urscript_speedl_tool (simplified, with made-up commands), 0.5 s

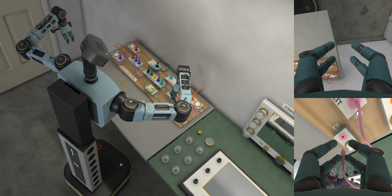R 298 1380 1064, -1 96 -29, 100 0 -1, 22, tips 19 -19 131, 19 19 131, -19 11 129, -19 -11 129. L -447 1272 1477, 12 99 8, -54 0 84, 33, tips 19 25 131, 19 -25 131, -19 -25 131, -19 24 131. Base. Camera 1500, 6 79 61, 100 -7 0

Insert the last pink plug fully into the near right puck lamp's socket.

right: speedl(in_tool([0.009, 0.001, 0.027, 0.00, -0.05, 0.04]), a=5)
right: rq_move(204)
right: set_thumb([0.000, 0.000, 0.000])
right: set_index([0.000, 0.000, 0.000])
right: set_middle([0.000, 0.000, 0.000])
right: set_ring([0.000, 0.000, 0.000])
left: speedl(in_tool([0.000, 0.000, 0.000, 0.00, 0.00, 0.00]), a=5)
left: rq_move(179)
left: set_thumb([0.000, 0.000, 0.000])
left: set_index([0.000, 0.000, 0.000])
left: set_middle([0.000, 0.000, 0.000])
left: set_ring([0.000, 0.000, 0.000])
set_base([0.000, 0.000, 0.000])
